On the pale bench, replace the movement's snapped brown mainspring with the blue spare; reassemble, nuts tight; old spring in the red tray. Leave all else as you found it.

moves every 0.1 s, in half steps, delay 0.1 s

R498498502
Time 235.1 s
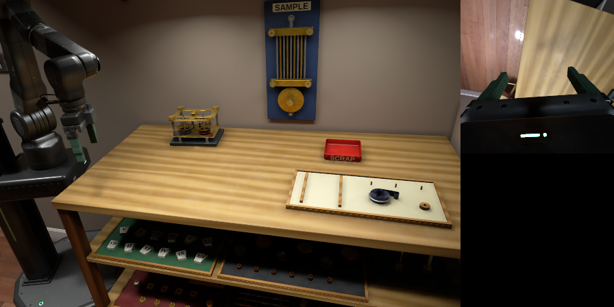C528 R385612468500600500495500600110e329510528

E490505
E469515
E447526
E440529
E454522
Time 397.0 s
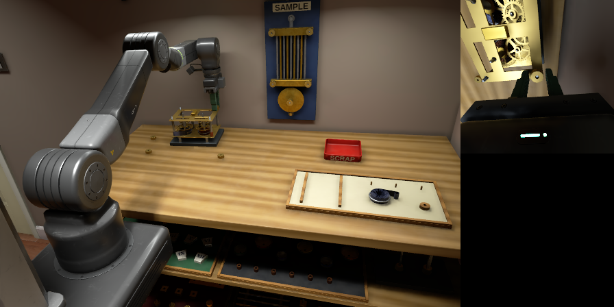C528 R474624568500600501521499598030e437548484

hold
hold
hold
R500498497500474500500
R500498497500432500500
R500498497500402500500
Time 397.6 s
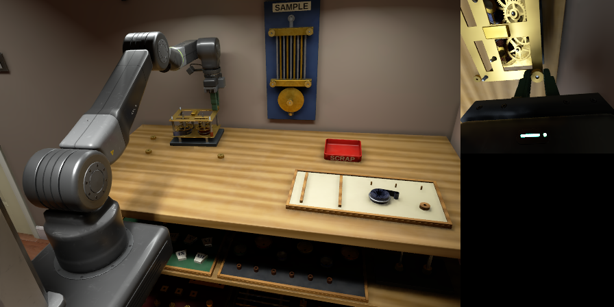C528 R474624568500600500507500600022e437548484

R499498499499392499500
R499498499499392499500
R499498499500392500500
R499498499500390500500
R499498499500390500500
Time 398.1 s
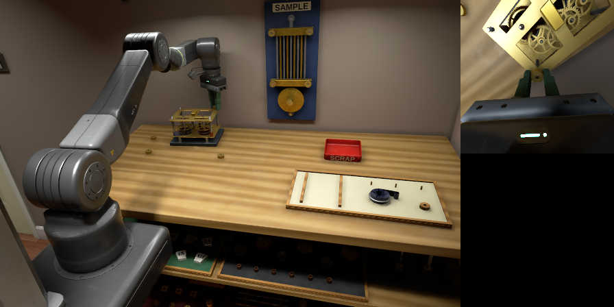C528 R474624568500600500421500561022e437548485

R499498499500392500500
R499498499500392500500
R499498499500390500500
R499498499500390500500
R499498499500392500500
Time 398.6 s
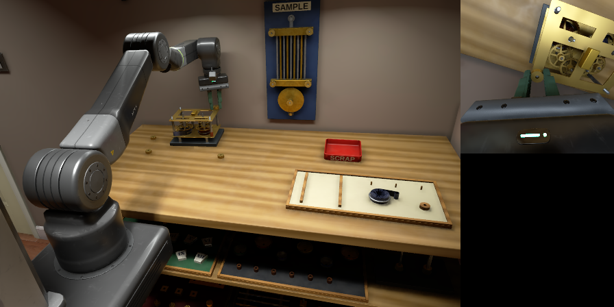C528 R474624568500600500406500465022e437548485

R499498499500392500500
R499498499500390500500
R499498499500390500500
R499498499500390500500
R499498499500392500500
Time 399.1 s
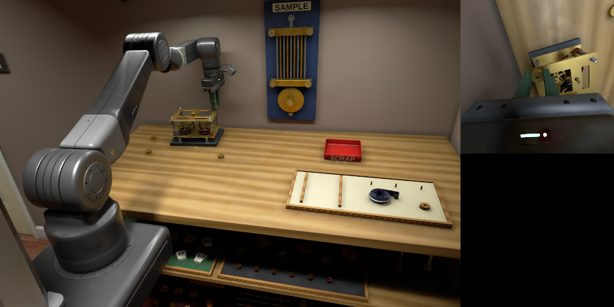C528 R474624568500600500480500402022e437549485

R499498499500416500500
R499498499500458500500
hold
hold
R499498499500500500510
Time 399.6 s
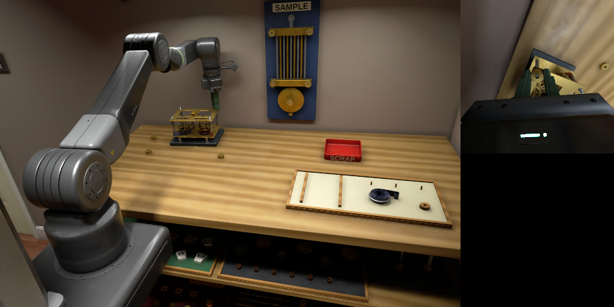C528 R474624568500600500529500404022e437549485

R499498499500500500508
hold
hold
hold
hold
R499498496500508500500
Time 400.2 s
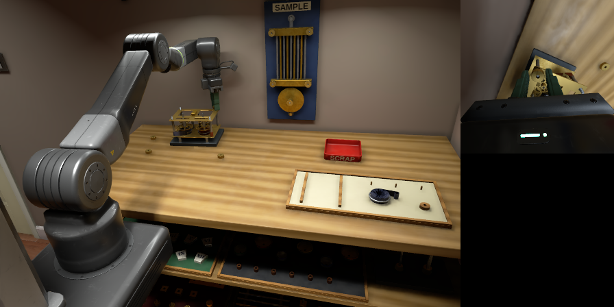C528 R474624569500600500529500404030e437549485

R500498497500546500500
R500498497501586501500
R500500497501606501500
R500498497500608500500
R499498499500608500500
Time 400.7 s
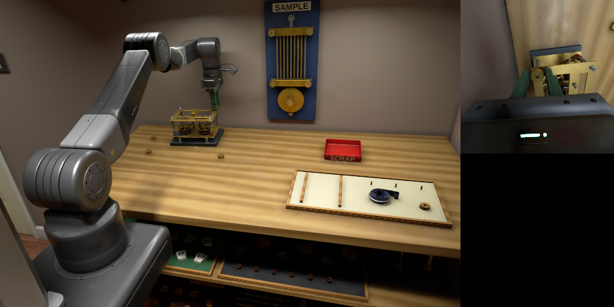C528 R474624568500600500458500409030e437549485

R499498499500610500500
R499498496500610500500
R499498496500608500500
R500498497500608500500
R499498499500610500500
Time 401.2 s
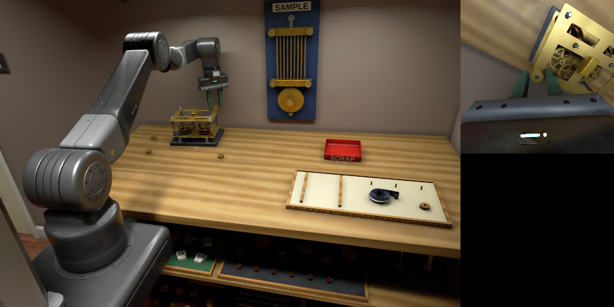C528 R474624568500600500401500488030e437548485

R500498497500610500500
R500498497500608500500
R500498497500608500500
R499498499500608500500
R499498499500610500500
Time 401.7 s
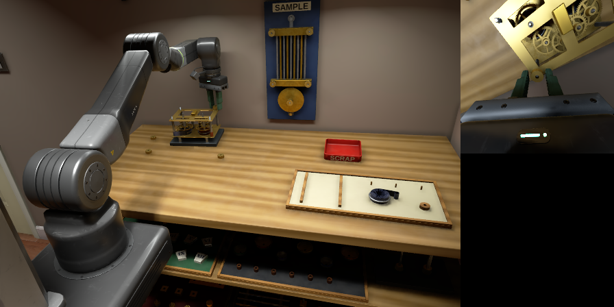C528 R474624568500600500437500577030e437549485

R500500497501610499500
R500498497501608499500
R499498499501600501500
R499498499501564501500
R500498497500524500500
